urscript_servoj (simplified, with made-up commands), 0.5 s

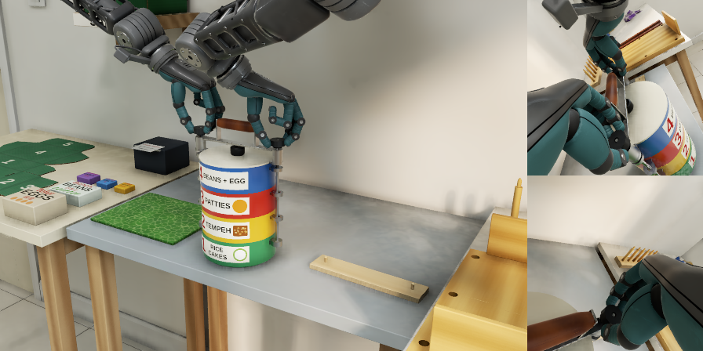R joints -44 15 -59 110 -72 -93 115, 62 -86 1012, 9 -10 -99, 68 -72 13, 21, tips 15 29 124, 24 66 125, 6 65 125, -11 43 56. L joints 1 63 -90 127 -28 -23 37, 61 91 1013, 3 -13 -99, -26 96 -14, 21, tips 15 -29 124, 24 -65 125, 6 -65 125, -10 -43 56. Torso joints 675. Base. Camera -814 -603 1294, 80 50 -33, 53 -85 0
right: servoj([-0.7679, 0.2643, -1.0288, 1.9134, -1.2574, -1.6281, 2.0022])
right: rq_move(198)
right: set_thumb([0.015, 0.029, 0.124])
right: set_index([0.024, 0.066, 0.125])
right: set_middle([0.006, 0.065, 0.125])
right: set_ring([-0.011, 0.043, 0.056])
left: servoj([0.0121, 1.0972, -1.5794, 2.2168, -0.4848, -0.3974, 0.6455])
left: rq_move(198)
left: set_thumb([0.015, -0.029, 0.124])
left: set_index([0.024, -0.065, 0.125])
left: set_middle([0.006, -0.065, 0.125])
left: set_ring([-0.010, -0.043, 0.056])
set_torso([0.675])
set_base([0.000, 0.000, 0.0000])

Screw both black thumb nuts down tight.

right: servoj([-0.6613, 0.6588, -1.1961, 2.0892, -1.2377, -1.2616, 1.6556])
right: rq_move(179)
right: set_thumb([0.015, 0.025, 0.124])
right: set_index([0.024, 0.069, 0.125])
right: set_middle([0.006, 0.069, 0.125])
right: set_ring([-0.011, 0.042, 0.058])
left: servoj([-0.4574, 0.9223, -1.3242, 2.2462, -0.9886, -0.9629, 1.3010])
left: rq_move(176)
left: set_thumb([0.015, -0.025, 0.124])
left: set_index([0.024, -0.070, 0.125])
left: set_middle([0.006, -0.069, 0.125])
left: set_ring([-0.010, -0.042, 0.059])
